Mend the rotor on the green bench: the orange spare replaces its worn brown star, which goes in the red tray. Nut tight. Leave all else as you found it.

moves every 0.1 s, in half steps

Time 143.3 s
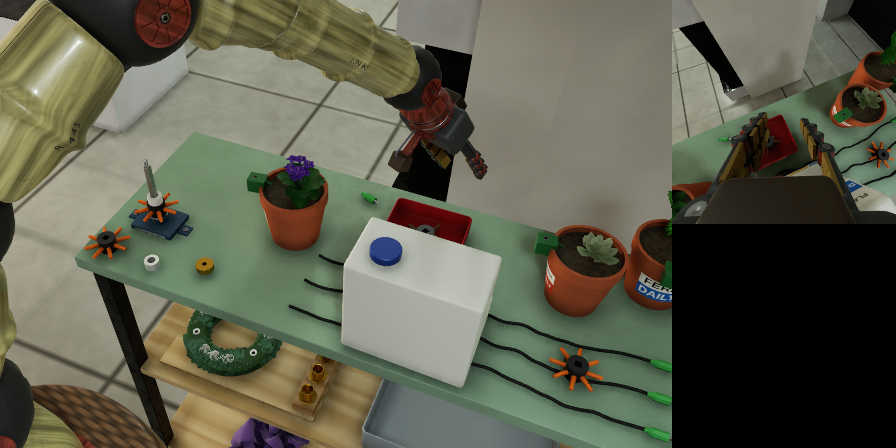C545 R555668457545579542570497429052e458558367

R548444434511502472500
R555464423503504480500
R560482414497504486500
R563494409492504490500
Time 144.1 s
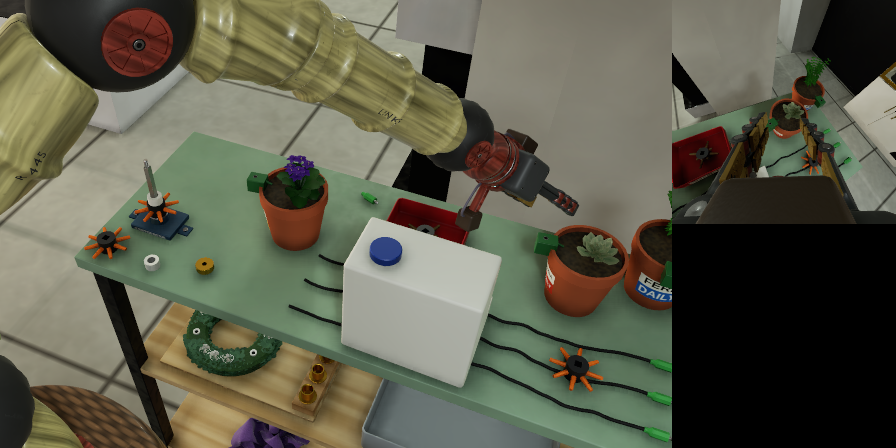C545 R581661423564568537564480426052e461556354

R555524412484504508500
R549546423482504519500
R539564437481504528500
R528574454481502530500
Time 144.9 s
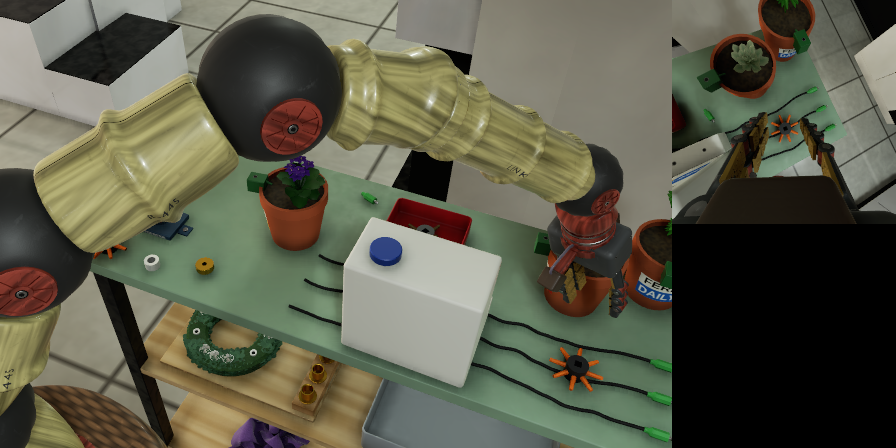C545 R597688400533593514569486429052e488574356

R506570481486500533500
R505566483486500533500
R503560484489500529500
R503552486492500524500
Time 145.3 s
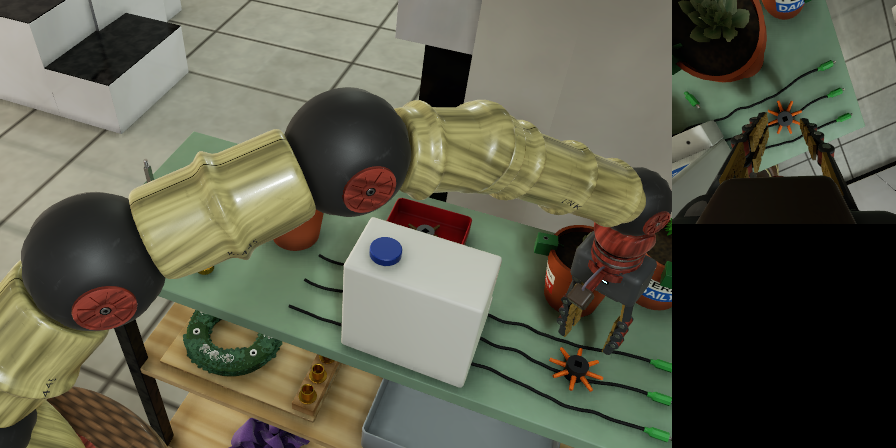C545 R599703396509600504572496430052e502592359

R500536489494502517500
R498520494497502510500
R497506497499500503500
R497500497
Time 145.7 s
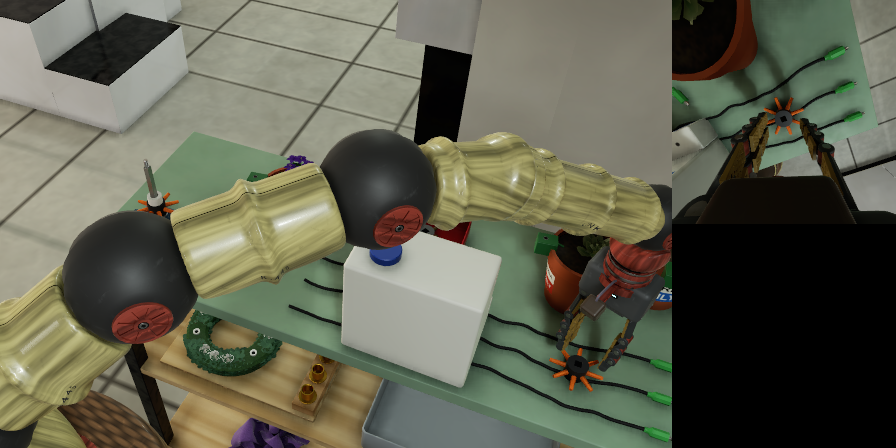C545 R599710395500600500571501430052e508601360

hold
hold
R497514499
R496528499
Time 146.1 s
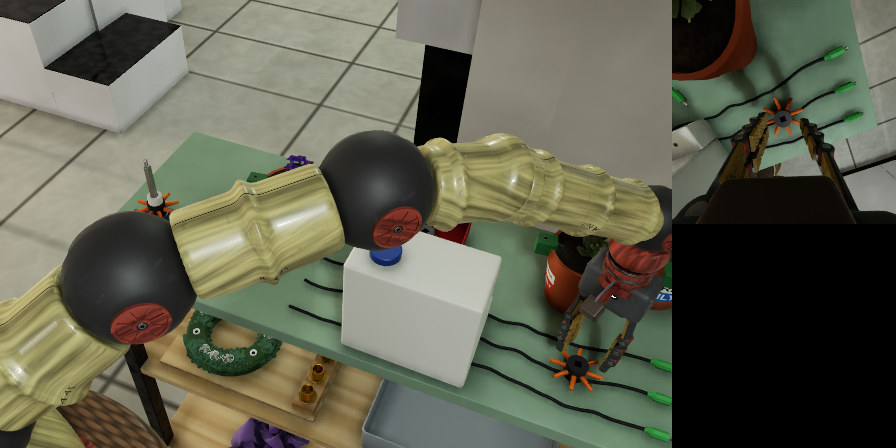C545 R600711395500600500571500430052e508602361

R494532500
R496524499
R495516498
R495510498
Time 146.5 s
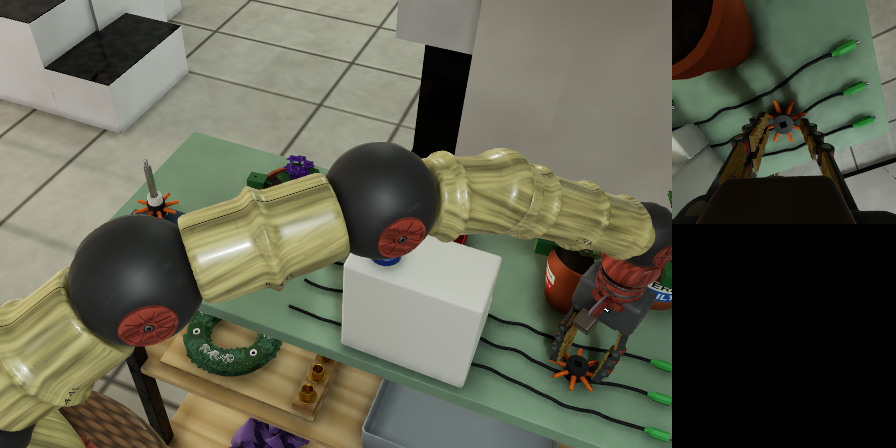C545 R599718395500600500571500430052e509605361

R496504499
hold
R497498499
hold
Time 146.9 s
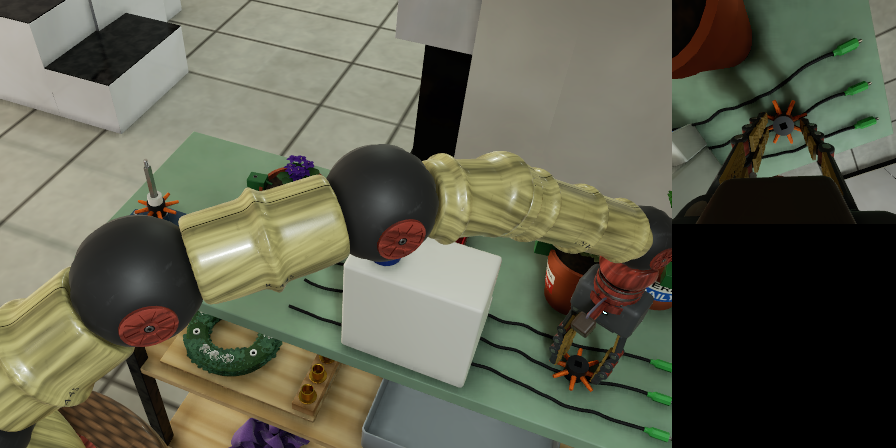C545 R599719395500600500571500430052e509606361

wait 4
R496494499
hold
hold
hold
R497494499500500500476
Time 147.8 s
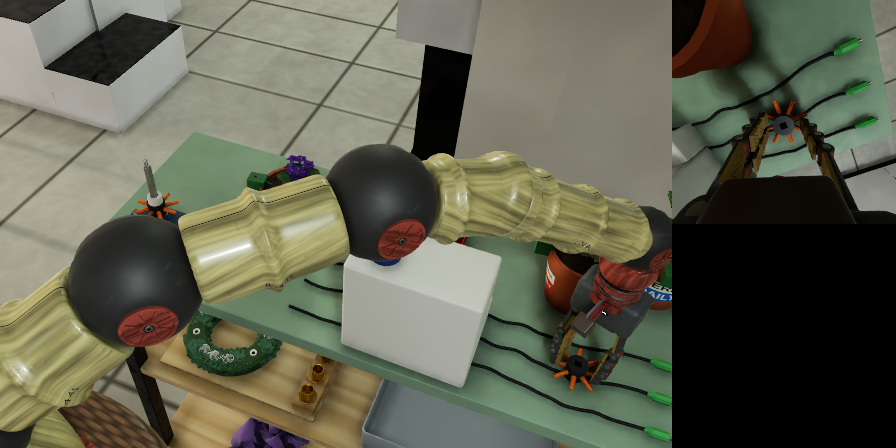C545 R599719395500600500571500430052e509606361

hold
hold
hold
hold
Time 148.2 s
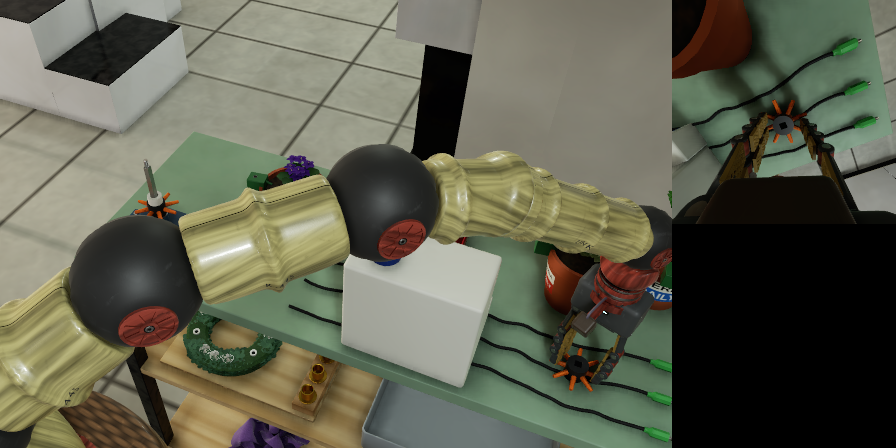C545 R599718395500600500571500430050e509606361

hold
hold
hold
hold
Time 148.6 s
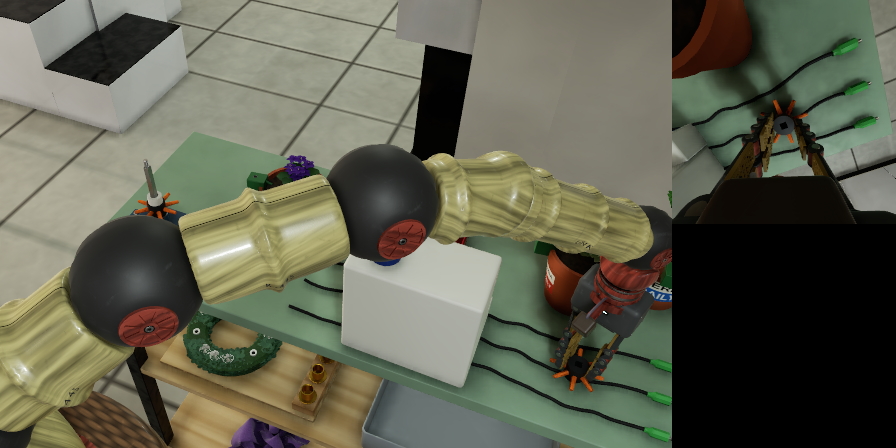C545 R599719395500600500571500430032e509606361

hold
R496484499500500500495
R497460499
R497434499501500496500
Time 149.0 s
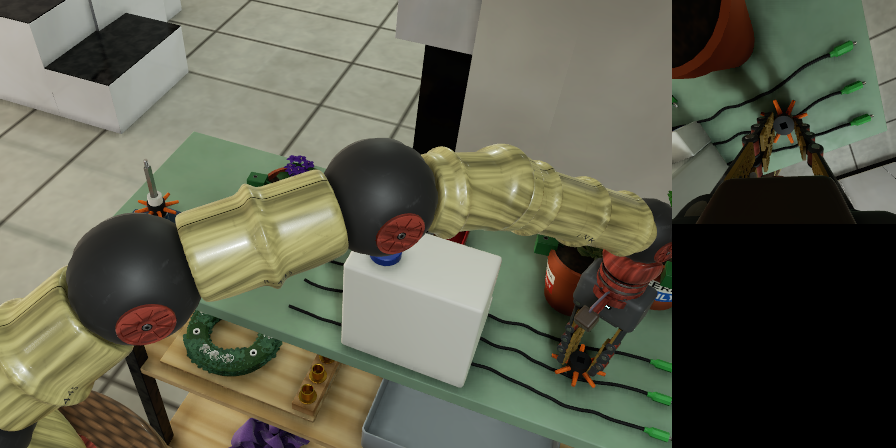C545 R599714395500600500571500430032e508604361

R497418499504500488500
R497416499508500480500
R500420500509500473500
R500424500510500469500
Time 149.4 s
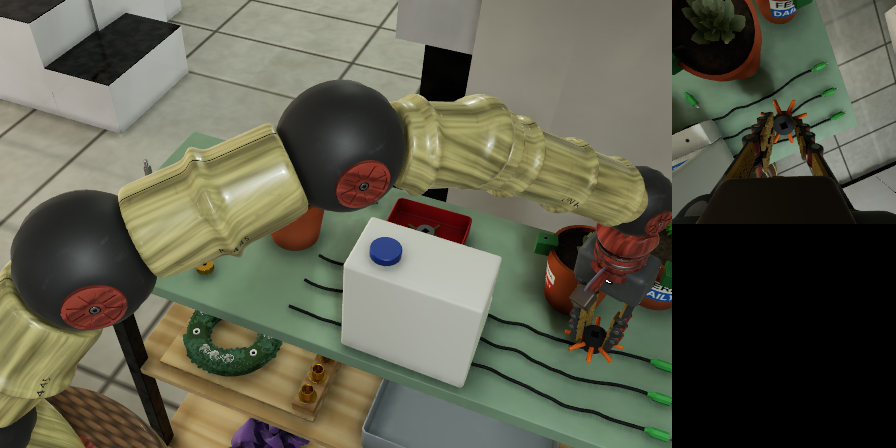C545 R599697395517598507571492430032e500587358

R500424500511500466500
R500420500511500466500
R500416500511498466500
R499412503511498466500
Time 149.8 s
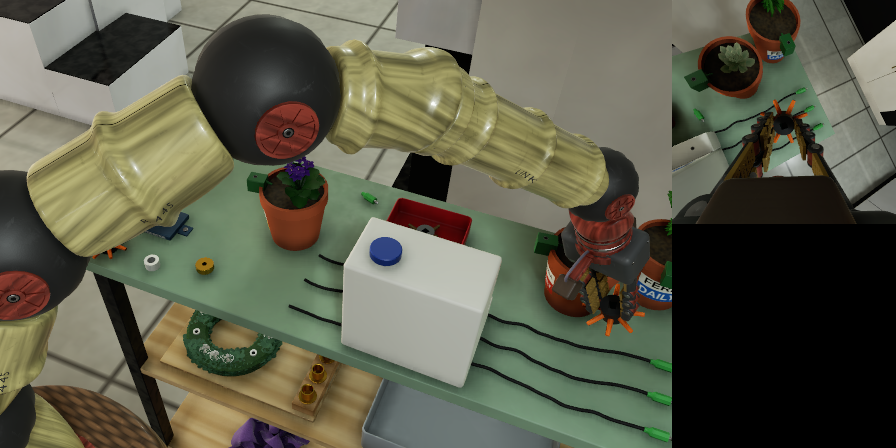C545 R600680395542589515568481429032e486570353

R495410504512500468500
R484410508514500467500
R469408515514498467500
R451414524513498472500
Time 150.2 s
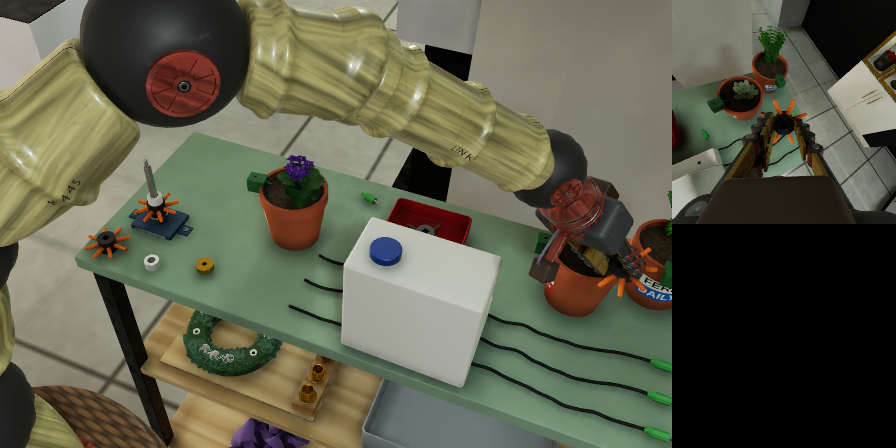C545 R595661398562574525562472427032e470558348

R433426533514498480500
R418446538512496491500
R411464543508496499500
R408480546506496506500
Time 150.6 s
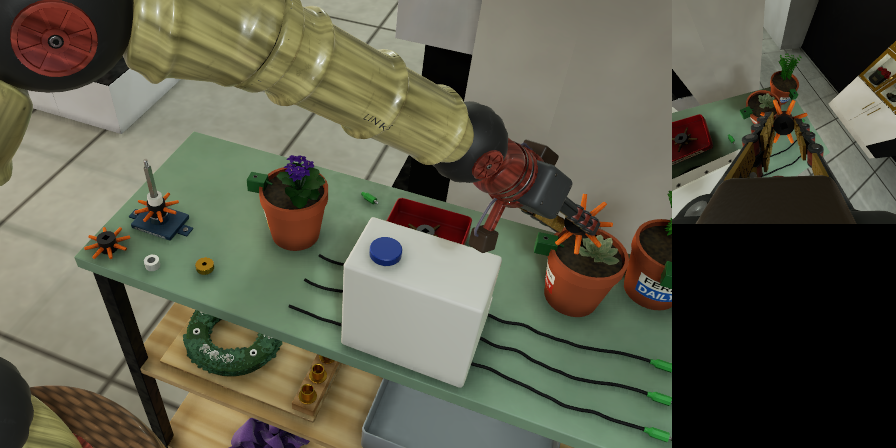C545 R577651406566568532562474426032e454549345

R404490548507496508500
R403496548507494508500
R401498549507494508500
R401496549508494510500
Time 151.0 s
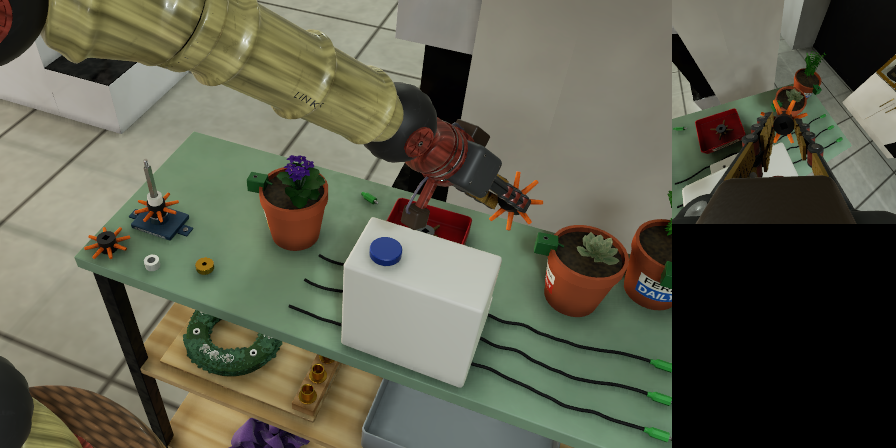C545 R557650416561569538566482427032e442545343

R401496549508494510500
R401498549508494510500
R401498549508494510500
R401498551508494510500
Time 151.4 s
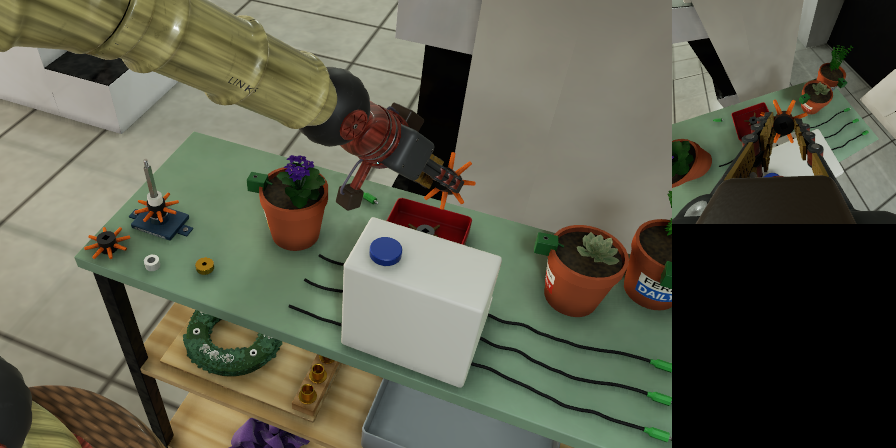C545 R535650425555571544570491429032e432542341

R401496551510494509500
R401498549509494512500
R399498550509494512500
R401496551509494512500
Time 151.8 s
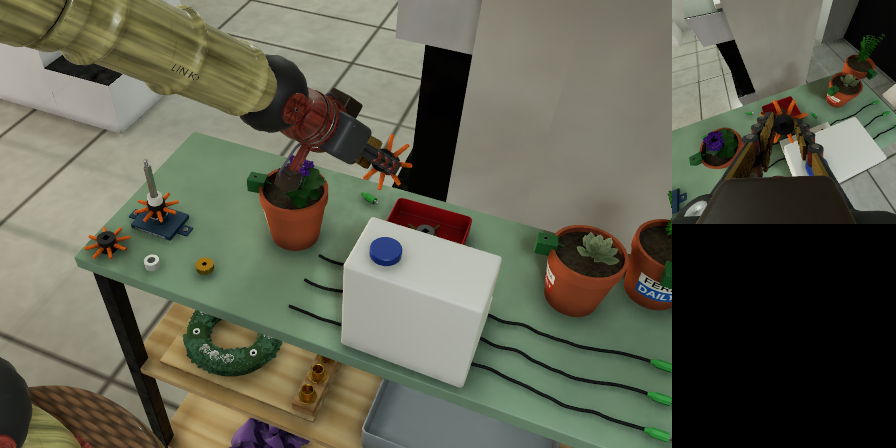C545 R514650435548571551573500431032e424541338

R401496551509492512500
R400498551509492512500
R399504550507494514500
R399508550507494514500
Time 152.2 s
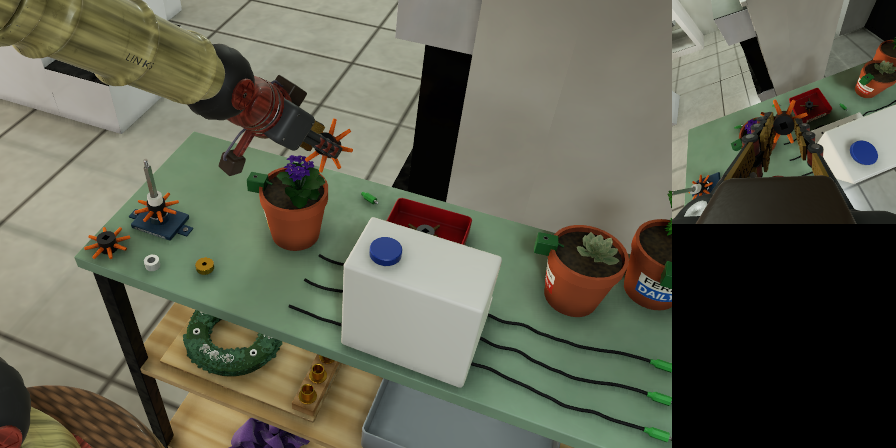C545 R493651445539572557575511435032e419540336

R400512551507492514500
R399516550507492514500
R399518550507492514500
R400520547502494516500
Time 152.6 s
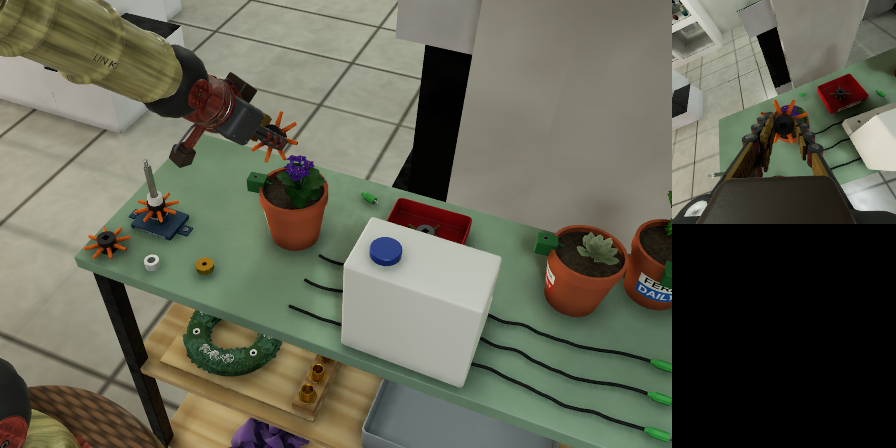C545 R473655455529572563577521440032e418540337

R400520547490494521500e502508535
R402522546480494522500e504510545
R405522543474494522500e506508557
R408522540470496522500e507508572
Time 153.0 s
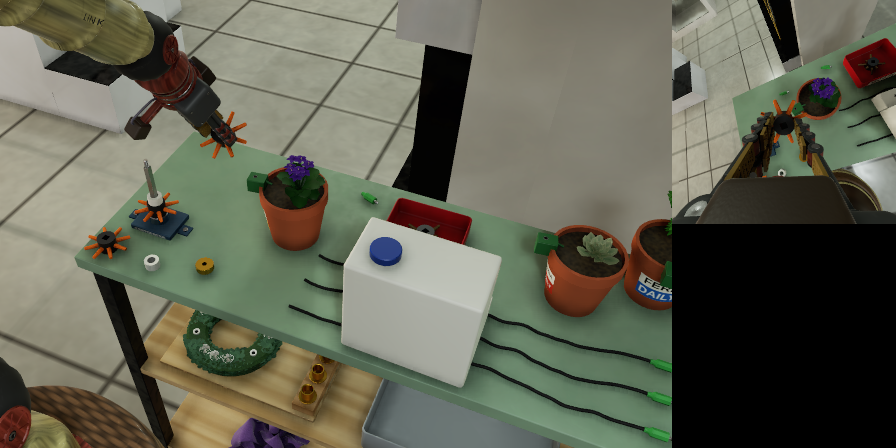C545 R452661464516585551575523438032e418541346

R414522538467496521500e505514577
R419520534468496518500
R422518532468498516500
R426518531464498513500
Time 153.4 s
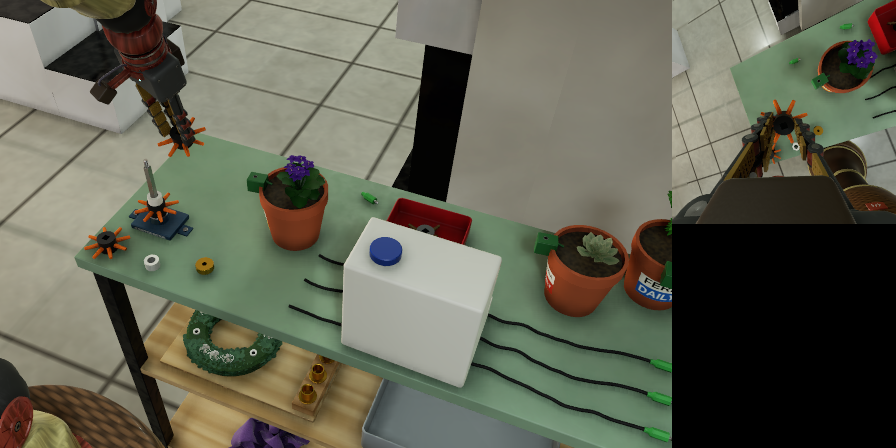C545 R434665472505596528574515435032e418544361

R430518530464498511500
R434520528465500509500
R435520526466500506500
R447524519476498504500
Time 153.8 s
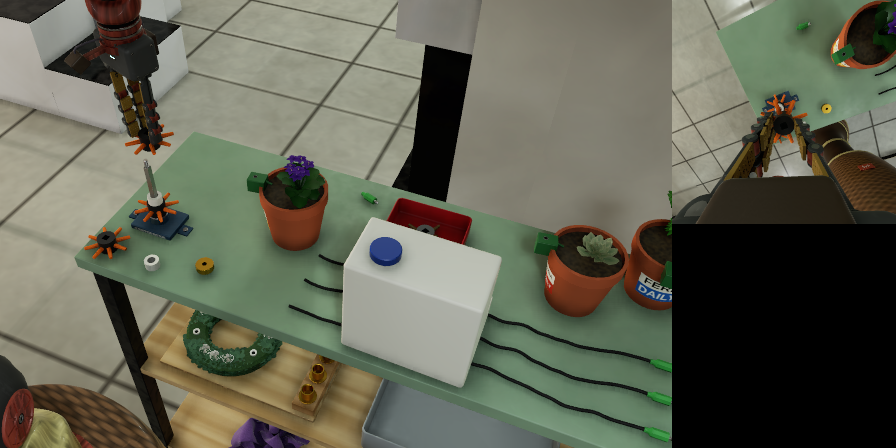C545 R420670478501600502574501433032e416552382

R466534512491500503500
R484530502499500503500
R497514497
hold
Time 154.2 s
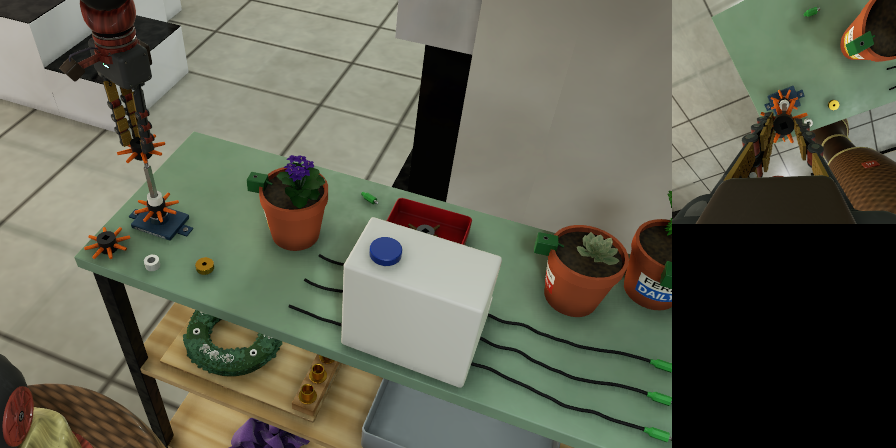C545 R416676479500600500574500433032e414556388

hold
hold
hold
hold
R502496495
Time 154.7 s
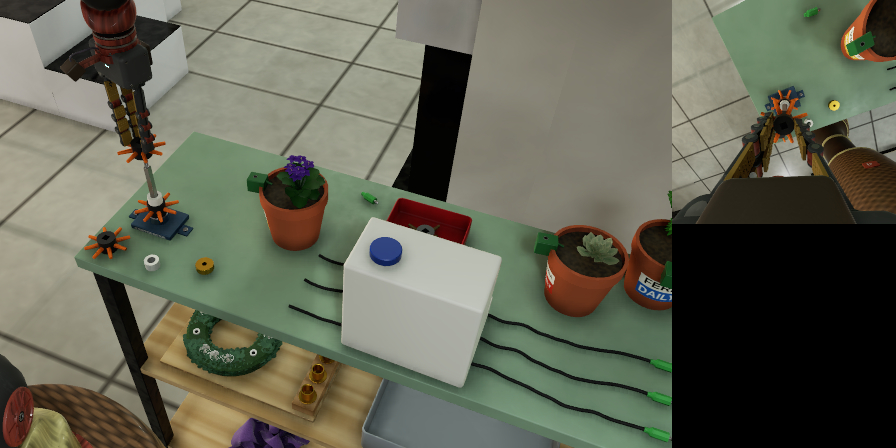C545 R416676480500600500574500433032e414556388

R504498494
R505498496
hold
hold
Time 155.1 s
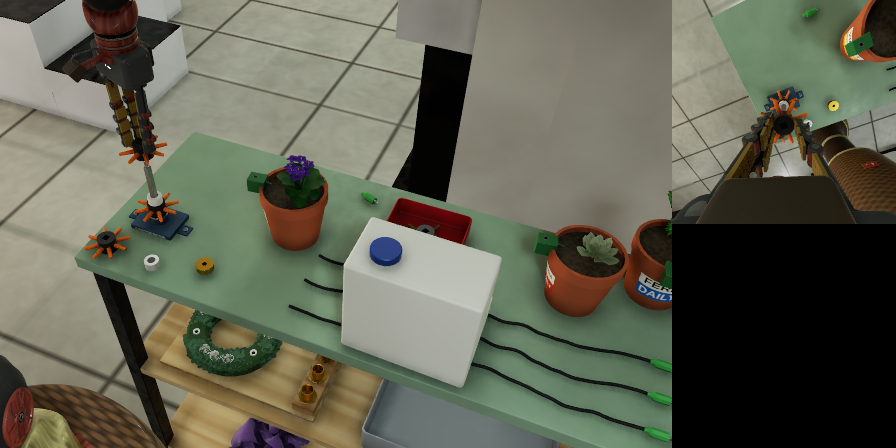C545 R417676479499600500574500433032e414556388

hold
R501506496
R501516496
R501522496
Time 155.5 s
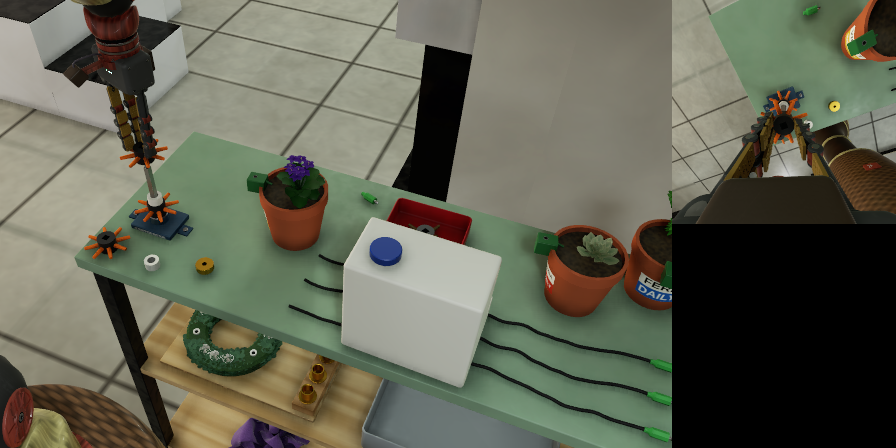C545 R417679479500600500574500433032e414557389

R501520497
R501522496
R501524496502500499500
R501536496
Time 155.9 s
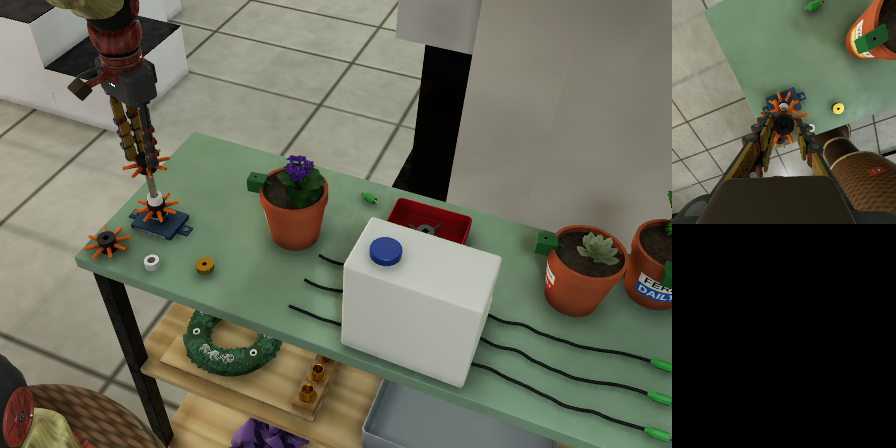C545 R417685479500600500574500433032e415559391

R501548496
R501554497
R501554497
R501540496
